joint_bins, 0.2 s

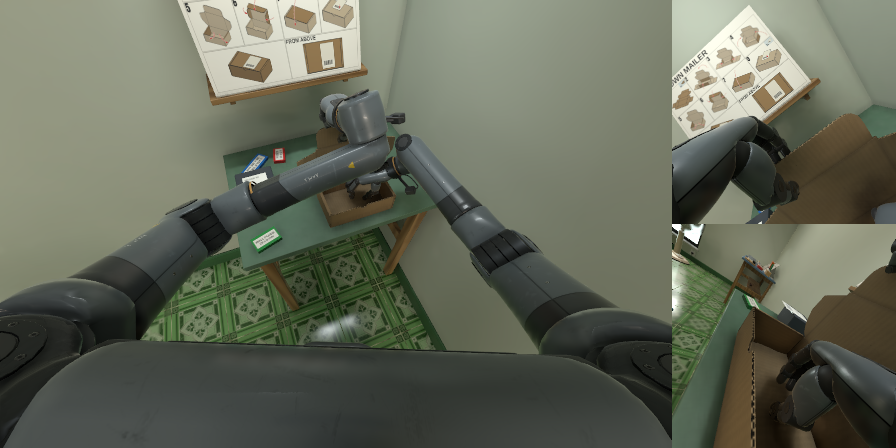R joints 40 22 -29 62 85 -69 -71, 618 -59 825, 1 24 -97, 7 97 24, 26, tips 17 25 124, 25 68 125, 6 68 124, -13 40 67. L joints 51 18 -53 93 -5 -98 80, 649 15 1054, 32 12 -94, -87 -36 -35, 34, tips 17 -22 123, 26 -72 124, 6 -71 124, -13 -40 67. Torso joints 705. Base. Head 2 58. Camera 118 2 1445, 53 2 -85, 3 -100 0

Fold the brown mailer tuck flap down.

128 128 128 128 128 128 128 73 128 128 128 128 128 128 128 128 128 128 128 128 128 128 128 128 128 128 128 68 128 128 128 128 129 128 128 129 128 128 128 128 128 128 128 128 128 128
